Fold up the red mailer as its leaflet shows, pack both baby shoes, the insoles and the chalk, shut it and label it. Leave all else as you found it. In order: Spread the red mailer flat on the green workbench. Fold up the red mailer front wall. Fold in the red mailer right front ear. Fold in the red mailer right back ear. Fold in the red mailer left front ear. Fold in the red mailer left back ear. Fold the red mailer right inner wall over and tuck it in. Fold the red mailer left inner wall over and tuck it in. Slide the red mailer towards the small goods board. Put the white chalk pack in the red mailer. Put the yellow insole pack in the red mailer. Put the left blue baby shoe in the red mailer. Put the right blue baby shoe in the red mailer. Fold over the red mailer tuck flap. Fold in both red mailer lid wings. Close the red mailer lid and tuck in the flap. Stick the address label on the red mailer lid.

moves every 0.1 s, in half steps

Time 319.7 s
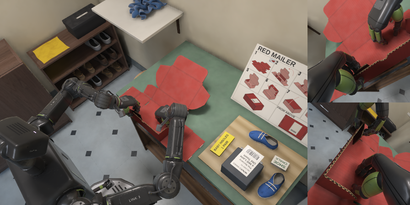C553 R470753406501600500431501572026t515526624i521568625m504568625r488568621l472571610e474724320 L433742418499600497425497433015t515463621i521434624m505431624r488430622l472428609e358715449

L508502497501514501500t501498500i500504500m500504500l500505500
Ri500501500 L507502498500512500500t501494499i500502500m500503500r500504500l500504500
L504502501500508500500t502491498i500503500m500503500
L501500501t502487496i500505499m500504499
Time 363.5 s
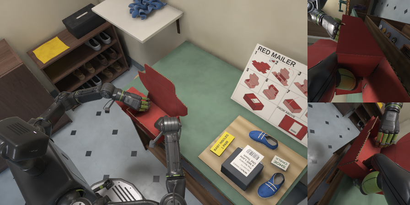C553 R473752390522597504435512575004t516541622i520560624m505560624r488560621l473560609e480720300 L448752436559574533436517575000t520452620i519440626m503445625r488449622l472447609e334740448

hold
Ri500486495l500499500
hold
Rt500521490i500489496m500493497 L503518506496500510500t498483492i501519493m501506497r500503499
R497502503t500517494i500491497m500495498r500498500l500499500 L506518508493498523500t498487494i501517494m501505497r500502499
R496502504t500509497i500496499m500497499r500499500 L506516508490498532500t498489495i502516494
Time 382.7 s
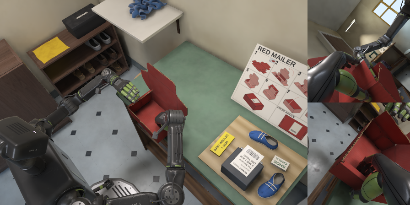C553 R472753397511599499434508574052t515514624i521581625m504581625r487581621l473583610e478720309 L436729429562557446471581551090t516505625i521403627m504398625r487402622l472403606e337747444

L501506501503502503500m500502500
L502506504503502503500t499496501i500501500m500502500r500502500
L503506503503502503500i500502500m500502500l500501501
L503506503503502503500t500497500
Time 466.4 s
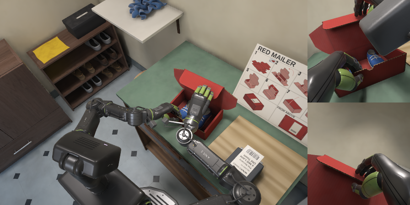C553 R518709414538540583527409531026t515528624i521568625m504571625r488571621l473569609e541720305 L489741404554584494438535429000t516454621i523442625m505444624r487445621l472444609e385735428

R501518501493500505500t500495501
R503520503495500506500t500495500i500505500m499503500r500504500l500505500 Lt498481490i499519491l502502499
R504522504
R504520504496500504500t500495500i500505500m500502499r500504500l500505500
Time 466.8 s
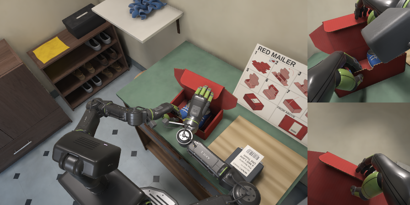C553 R518712414537543582529410533040t515521624i521573625m503579626r488577621l473576609e541721305 L489741404554584494438535430000t516454621i523442625m505444624r487445621l473444609e385735428

R504520504r500502500 Li498518492l501501500
R504520504m500498499
Rm500496499
R503508500497502503500m500495500r500497500 Lt497481491i496517493
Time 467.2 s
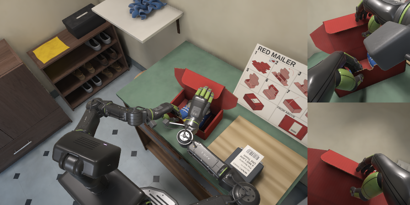C553 R518714414537544582530411534045t515518625i521576626m504581625r488581621l472579609e541723305 L489741404554584494438535429000t517454621i524442625m505444624r487445621l473444609e385735428

R503506500m500494500r500496501
Rm500494500r500496501
Rm500494500r500496501 Li497519492
Rr500496500
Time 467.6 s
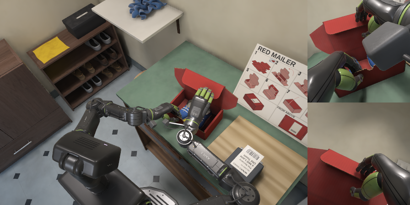C553 R518715414537544582530411534043t515518625i521576626m504577625r488579622l472579609e541723305 L489740404554584494438535429000t516454621i521442625m505444624r487445621l473444610e385735428

Rm500496500r499496500 Li499520491
R501500501r499496499 Li500521490
R495484493 Li498519491
R488464484r500496499l500499500e506472500 L501508496t496480490i492515493r501503499
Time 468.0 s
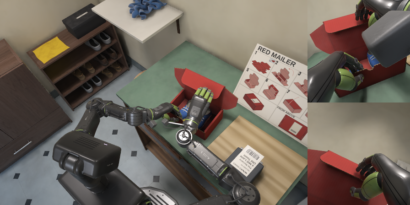C553 R517712413537544582531411534042t515518625i521576626m504574625r487574621l472579609e541722305 L489740404554584494438535429000t516455622i525442625m505444624r487446621l473444609e385735428

R486454482496500502500r500499500
R488450486t500501500i500499500r501497500l500495500 Li496519491
R488446486496500504500t500506499i500497499r501496500l500493500
R484444482493498507500t500508499i500495499m500499500r501500500l500498500
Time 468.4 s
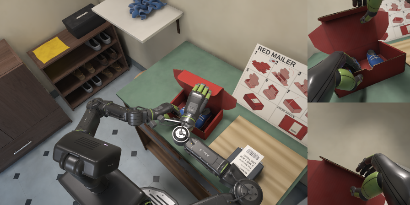C553 R515703410536547580532413537039t515519624i521574625m504573625r488572621l473574609e541715306 L489740404554584494438535430000t515454621i520442625m505444624r487445621l473444610e386735428

R470450467489500509500t500509499i500495500m500498500r500501500e503454503 Lt498481491i500521490m500509496r501504498
R460460455488500510500t501507499i500496500m500497500e499454504 Le499502499
R470476467t500496501i500501501m500500501 Li502522489l501502499
Rm500501500 Li503523489
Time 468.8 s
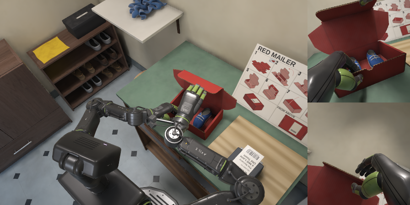C553 R508695403533555577538418543030t515525624i521571625m504571625r488573621l473575609e541707307 L489740404554584494438535430000t515454621i517443624m504444624r488445621l473444609e385735428

R500498497
Li501521490l500501500
L500498497500500500500i498519491r500503499
hold
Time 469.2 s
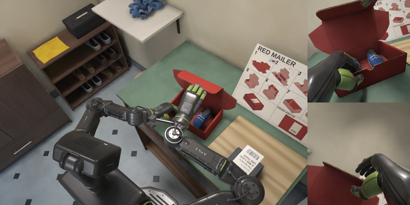C553 R508695403533555577538418543035t515521625i521572626m504572625r488573621l473575609e541707307 L489740404554584494438535429000t517455622i523443625m504444624r488446621l473444609e385735428

hold
R499498499 Lt496480490i496517492
L499498499
hold
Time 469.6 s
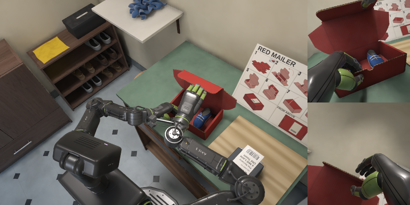C553 R508695403533555577538418543035t515521625i521572626m504572625r488573621l473575609e541707307 L489740404554584493438535429000t516455622i522442625m504444624r487446621l473445609e385735428

L499498499i497519491r501503499l501501499
hold
hold
R511500494495500509500 Lt497487494i501516493m500506497r500503499l501500500
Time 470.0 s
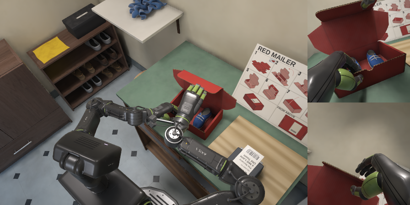C553 R508695403533555577538418543035t515521625i521572626m504572625r488573621l473575609e541707307 L489740404554584494438535430000t515455622i519443625m504444624r488446622l473444609e385735428

R529502486488500522500 Lt497492497i502513495m500505498r500502499
R543502480487500529500 Lt499496499i501506498m500502499r500501500
R547502478487502532500t500501500m500499501r500499500l500499500 Lt500499500i499500500m501500500r501500500l499500500
R546502480487502532500 Lt500501500i498498500m500498500r500497500l499498500
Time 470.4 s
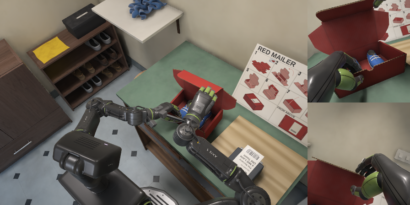C553 R517697398519569570555434550035t515522625i521572626m504572626r488572621l473574609e544707299 L489740404554584494438535429000t515457623i520441625m504443625r488445622l473444609e385735428

R544502481486500530500i500499500m500499500 Lt499499500i499500500m500500499r500499500l500499500
R544504481486500530500e507492460 L501490499t499500499i499499499m500499499r500499500l500498500
R546504480486502533500l500499500 L501474499499500501500
R546502480486502533500 L499456501t500511500i499492500m500491501r500492500l501492500
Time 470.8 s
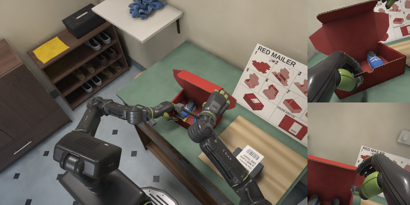C553 R527698394501579562570455556034t515522625i521571626m504571625r488572621l473574609e545706291 L489737404554584493438534429003t514458622i519440624m504442624r488443622l473442609e386734428

R546502480486500530500t500501500m500499500r500499500 L496444510497498500500t500512501i500494501m500495501r500494500l500493500
R546504480486500530500 L489440533490494502500t500515502i501494501m500493501r500491500l500490500
R546506480486502530500i500499500l500499500 L482438562483492504500t500506501i502500500m500499500r500496500l499496500
R547504484487502532500t500501500 L477436579482490505500t500505501i501498500m500496500r499495500l500495500e466454510
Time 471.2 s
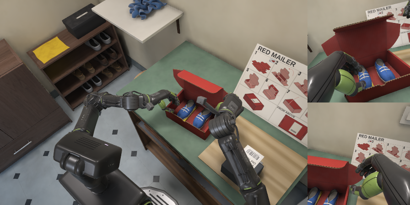C553 R537700390482583553578479559032t515523625i521571626m504570625r488571621l473573609e546706286 L486724414552584488441526424023t514472624i520434625m504435625r488434622l472432609e385727430

R551504492487502532500t500501500i500498500m500499500 L475436580480490504500t501501500i501500500m500499500r499498500l500499500
R557502509488504527500r500499500l500499500 L475436580480490504500t500503500i500498500m500497500r500497500l500497500
R564502534491506519500t500502500i500497500m500499500 L475436580479490505500t500501500
R553504546495506512500t500504499i500497499r500497500l500497500 L477436582479488505500t500502500i500498500m500497500r500498500l500497500
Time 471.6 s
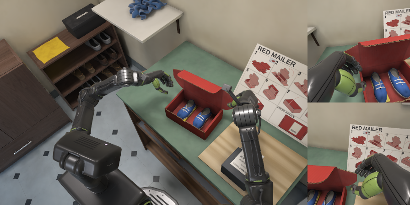C553 R550701394468582547582499558029t515524625i521568626m504569625r488570621l473572609e545705290 L481710431551584478446511416028t515474624i521432625m504432625r488431622l472429609e381718432

R530512547499506504500t500511497i500494498m500497499r500495500l500495500 L478440583480488504500
R510516536t500503500i500498500m500499500 L498448582485488502500r500499500l500499500
R495522523t501511497i500494499m500497499r500495500l500495500 L523460581490488502500t500499500i500501500m500500501r500502500l500501500
R491526516t500499502i500498501m500496501r500496500l500496500 L543480566496490502500t501497500m500501500l500502500
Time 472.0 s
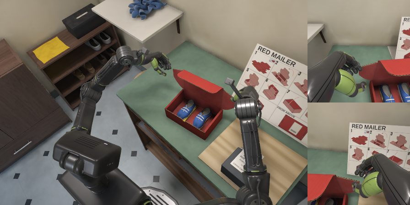C553 R551706401468582548583500556016t516534623i521562625m504567625r488564621l473566609e544706297 L483700450551582473453500411029t515475624i521432625m504430625r488431622l472428609e386711432

R489526515t500501501i500498500 L550500543499492501500t501489498i500505499m500503499r500505500l500505500
R491518510m500496501e499502507 L542516519t500498500i500501500m500501500r500503500
Rt500506498i500496499m500498499 L527524500t501489497i500506498m500504499r500504500l500505500
Rt501516495i500491498m500496498 L519528491t499500501i500503500m500504500r500503500l500504500
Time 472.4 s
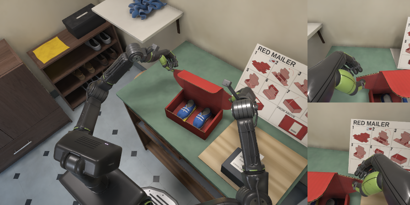C553 R550709403468582548583500556011t516535623i521560625m504562625r488562621l473564609e544707297 L491704453551582474456499410016t516466623i521436624m504433625r488436622l472434609e394710432

Rt499499501i500500501m500499500 L516528488m500504500e501514499
Rt499494502 L514522491t499503502m500503501e499510499
R499498499t499489503i500505501 L506508497501498499500t500497499m499500500r500501499
Rt500496501 Lt502484495i500507498m500504499r500503499
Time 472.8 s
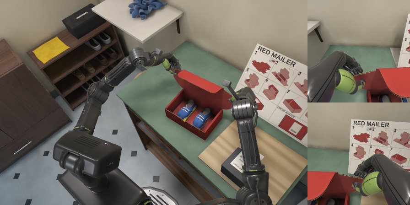C553 R550709403468582548583500556015t515532625i521561625m504562625r488562621l473564609e544707297 L493708452552582475456500410014t515466624i521437625m504437625r488438621l472436609e394712431

Rt500502500i500499500m500499500l500498500 Lt503474490i500513496m500507497r500503499l500502500
Rt501506499i500498500r500498500 Lt500502502i500502501m500504501r500502500
Rt501510497i500495499m500497499 Lt500505502i500496502m500499501r500501500l500503500
Rt500501500i500499500m500498500 Lt501492497i500503499m500501500r500502499
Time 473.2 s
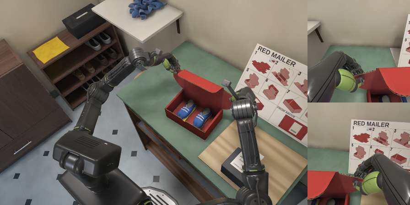C553 R550709403468582548583500556008t515537624i521559625m504560625r488561621l473562609e544707297 L493708452552582475456500410005t516461623i521441625m504440625r487439621l472438609e394712431

Ri500499500l500498500 Lt503477490i499512495m500507497r500503499l500502500
Rt500499500r500497500l500497500 Lt503476489i499514495m500508497l500504500
Rt501511496i500494498m500497498 Lt503477488i499512495m501508497r501504499
Rt502520492i500490496m500494497 Lt503479489m501507497
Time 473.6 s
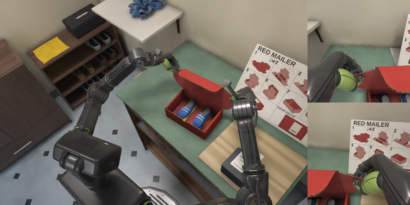C553 R550709403468582548583500556004t515539623i521557625m504559625r488558621l473560609e544707297 L493708452552582475456500410000t516456622i520444624m504442624r487439621l472442609e394712431

Rt502518493i500490497r500495500l499496500 Lt503480490i500511495
R499498499t502516494i499491497m501494498 Lt502482492i500510496m500506498r500503499l500501500
Rt502515494 Lt502484493i500509497m500505498
Rt503523488i499486493m501491496r500496498 Lt503478489i500513495m500507497r500504499
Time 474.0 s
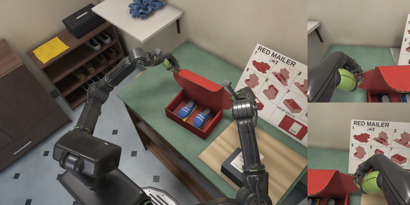C553 R550709403468582548583499556000t515543622i520555625m505558625r488555622l472556609e544707297 L493708452552582475456500410000t516456622i520444624m504442625r488439621l472444609e394712431

Rt504524487i499485493 Lt504476487i500514494m500508496
Rt504526487i499484493m500490496r501496498l500499500 Lt504475486i499515493m500509496l500501500
hold
R494498495499510501500i501483493 L495498493500492500500t503475487
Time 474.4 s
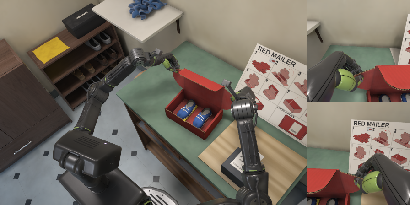C553 R550709403468582548583499556000t515544622i518555624m504557625r488554621l472555609e544707297 L493708452552582475456500410000t516456622i520444624m504442624r488440621l472444609e394712431

R485500489500524503500t504525486r500497499 L492498485499476499500
R480500487501534501500 L488498478499466499500
R477500487501536501500 L489500476500464497500
R475502488503534503500 L492500476500464497500
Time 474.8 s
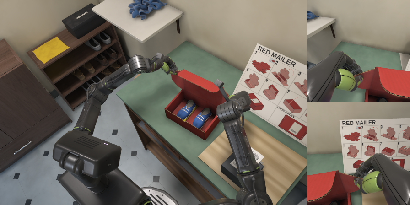C553 R547709400481581556594499533000t515544622i521555625m504557625r487555622l472555609e544706297 L491708449558581489480501402000t515456622i519444624m503442624r487440621l472445609e394713431

R473502491503534503500 L493500475497466497500
R469502496503536503500 L497500470497466497500
R463502499503536503500 L501500466500464497500
R454502506503532503500 L509500457500466497500e542486492
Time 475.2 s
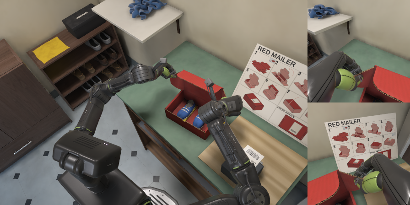C553 R542709399497579561600499506000t516544622i521555625m504557625r487554621l472555609e543704301 L491708443561579505507500400000t515455622i519443624m503443624r488442621l472445609e399712431

R443504515503528503500t503523488i499484492m500491496 L519502450500472497500t504477488i501517493m501508497
R447504517504520501500t501512495i500491497m500497499r501500500 L520502451500482497500t501489495i501509497m501503499r500499500
R459506512t499500500i500498500m500502501r499503501 L514504461500492497500t498500500i500502500m500498501e527490495
R471506508t498498500i500500499m500506502r499506501l500503500e491494519 L513504471t497502500i499500500m499495501r500496501l500497500e513488498
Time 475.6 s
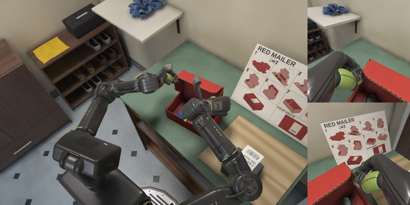C553 R534709401505577563600499494000t518542623i521559626m504554624r488553620l472555609e540703310 L493708436562577513520500402000t519456622i519439625m504445624r488442620l472445609e407709429

R475504510499498501500t497500499i500498499m500504501r499504501 L512502475t497499499i500503499m499498501r500501500l500499500e513486495
R479502511t497501499i500498499m500503500l500502500 L515502478t497500499i500502499m500497500r500499500l500498500e513482495
R479502511t497498499i500500499m500504500r500504500l500504500 L516504479t497502499i500501499m500496500r500497500l500496500e513484495
R482502511t497494500i501501499r500507500l500507500 L515502484499504501500i501503498m500497500e508488497
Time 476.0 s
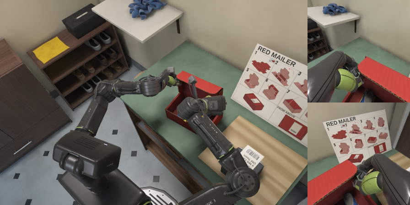C553 R530709402505577563600499493008t518538623i520563626m504559625r487557621l472558609e539702313 L495708432562577514521501402008t518460623i517433626m503440624r488440621l472442609e408705428

Rt496492501m500504501 Lt496501499i501506498
Rt496492501m500502500l500505500 Lt496500499i502509498
Rt496494501r501501500 Lt496499499i502510498
Lt496499499i502511497
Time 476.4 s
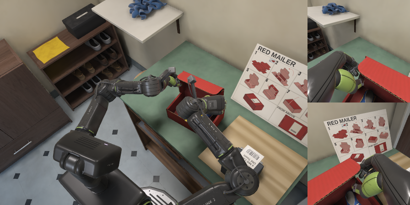C553 R529710403505578563600500493022t514528624i521566626m504563625r487563621l472565609e538702314 L496708432562578513520500402011t516462622i518433625m503439625r488438621l472439609e409705428

R494500500i500495499 L504502493t497498499i501511497
Rt501505499i500496499m500499500 Li501511497
Rt502510498i500495498m500498499 Lt500503501i502501500m501500500r500502501l500499500
R512496490500494500500t502508499i500497499m500499500 L488496510499508501500t500502501i501500500r500501500
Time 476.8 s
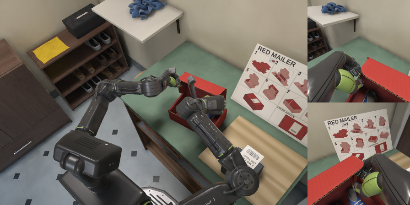C553 R529710403504578563600500495013t514534623i521563625m504562625r488563621l472566609e538702314 L496709432562578512519500402011t514463622i520435625m504439625r488438622l472438609e409705428

R540494471497486500500t501501500i500499500m500501500r500501500l500501500 L468494535500514503500t500499500i499499500m499500500r500500499l500501500
R551490468497478500500t501494501i500504501m500504501r500503500l500503500 L462492544500522503500t500500499i499498500m499498500r500497499l500499500
R541488478497470500500t500494501i500503501m500503500r500502500l500502500 L472490537499530504500t500501500i499499500m499497500r500497500l500497500
R530484482499468499500t500493501i500505501m500504501r500503500l500503500 L477486528499534501500t500507501i501498500m501495500r500495501l500492500
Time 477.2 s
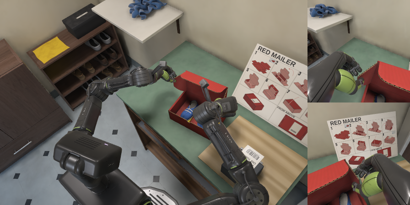C553 R538708398492579560599500513020t515530624i521565625m504565625r488566621l473568609e543704303 L489707440561580500501500400014t514464622i519434625m503436625r488436621l472437609e397707431

R526480478503466500500t500497500i500502500m500501500r500501500l500501500e514504440 L476480524498534496500t501508502i502500501
R523478472509466502500t500496500i500503500m500503500r500503500l500503500 L470478518498532490500t501508502i502499501m501496501r500496501l500494500e437508507
R520474469513468504500t500499500i500500499m500501500r500501500l500501500 L468476514498532487500m500498501
R517480472514470505500t500497500i500502500m500503500r500503500l500503500 L472478513497532486500t500505501i500498500m500498501r500497500l500497500
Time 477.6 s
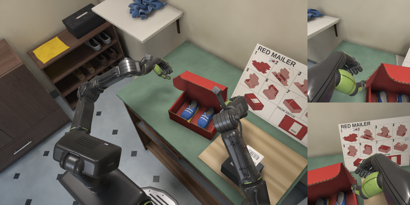C553 R542704392475575561593500537026t515526624i521567625m504568625r488568621l473570609e545706289 L483702443564575484476500403025t515473624i521433625m504432625r488432622l472429609e384709432

R519490482515470508500r500501500 L481490515494530486500t500502500i500499500m500501500r499500500l501500500
R521500495513470509500t500497500i500503500m500502500r500502500l500502500 L494500519492530485500t500503500i500497500m500498500r500498500l500498500
R522510506515472511500 L504512522491530483500t500501500i501500500m500499500r500501500l501500500
R522518512516472512500i500502500m500502500r500502500l500502500 L508520524488528484500t500503500i500498500m500497500r500497500l500498500
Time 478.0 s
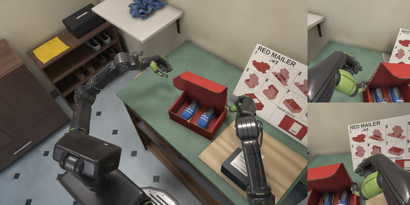C553 R546704392458567561584502555031t515524624i521570625m504570625r488570621l473572609e546712282 L482703447566567467457498410029t515475624i521431625m504431625r487431622l472428609e377715432

R522522515515472513500 L511522524488528484500r500498500l500498500
R517516511510480509500 L509516517492520488500
L505506507497508494500i500499500
hold
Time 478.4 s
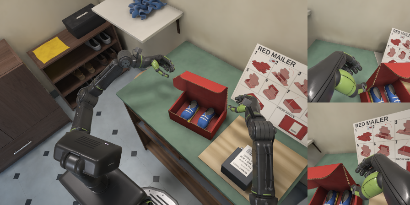C553 R549708394445559559574503567033t515523624i521571625m504571625r488571621l473574609e545717283 L485706450566559453444497417033t515477624i521429625m504429625r487429622l472426609e378719431

R497496497
R499498499500500500500
hold
hold
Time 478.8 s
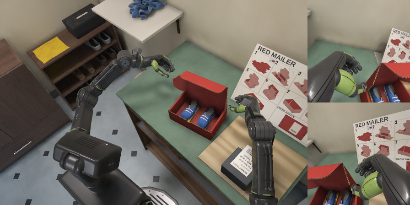C553 R549707394445559559574503567033t515523624i521571625m504571625r488571621l473574609e545717283 L484706450566559453444497417033t515477624i521429625m504429625r487429622l472426609e378719431

L500498500
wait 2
R500500500501498501500t500498500i500501500m500501500r500501500l500501500 L499500501499502499500t500501500i500499500m500499500r500499500
R507508507506488505500 L505510510495512493500l500499500
R519518515510476509500i500502500m500501500r500502500l500501500 L511518518492524488500t500502500i500498500m500498500r500498500l500498500
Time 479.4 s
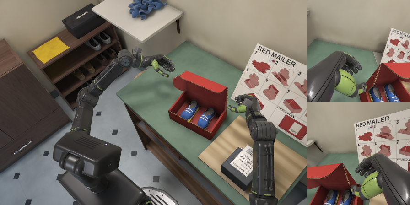C553 R549708395441557558572503570034t515522624i521572625m504572625r488572622l473574609e545718284 L485707451565557450441497419034t515478624i521428626m504429625r487428622l472426609e379721431

R523524519513472512500m500501500l500501500 L517524523489528485500
R521522516513474512500 L515520522489526485500
R512512508510484507500 L506512511492516490500
L499500501498506496500
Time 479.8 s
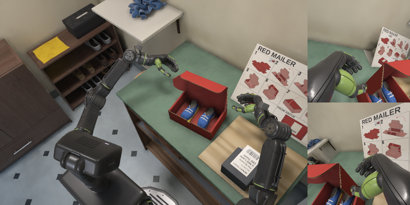C553 R553713398427547550558502582036t514522624i521573625m504573625r488573622l473575609e544723291 L488712455559547435427498432037t515479624i521427626m504427626r487427622l472425609e386725430

hold
R497496497
hold
L500500500
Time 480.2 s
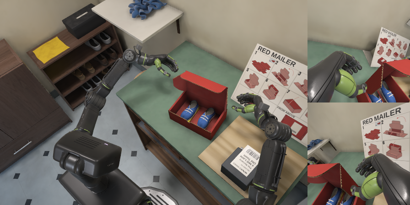C553 R553712398427547550558501582036t514522624i521573625m504573625r488573622l473575609e544723291 L488711455559547435427498432037t515479624i521427626m504427626r487427622l472425609e386725430

R499498501
R497498500
hold
R499498499
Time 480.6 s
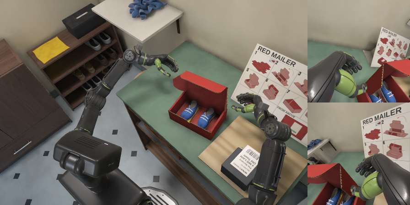C553 R553713398428547550558501582036t514522624i521573625m504573625r488573622l473575609e544723291 L488712455560547435427498432037t515479624i521427626m504427626r487427622l472425609e386725430

hold
hold
R497514521496486502500 L527514476497500503500
R492528544493472505500 L553528454496502504500
R477526546496466502500 L554526449497516503500
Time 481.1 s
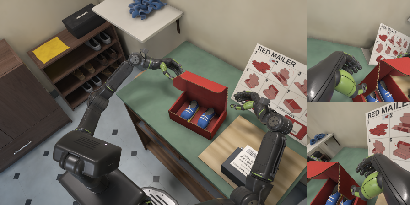C553 R552716403422547541549505587036t514522624i521573625m504573625r488573622l473575609e542722301 L493715450558547434426496432037t515479624i521427626m504427626r487427622l472425609e389727430

R461512534500466497500i500499500 L540512456500528500500
R457500529504474496500 L536500460506526497500
R462496527505484494500r500497500l500497500 L537496463508518497500t501499500i500501500m500501500r500503500l500503500
R473498521504500496500t501508499i500497499m500498499 L531496472506500497500t501492499i500504499m500502499e515496498
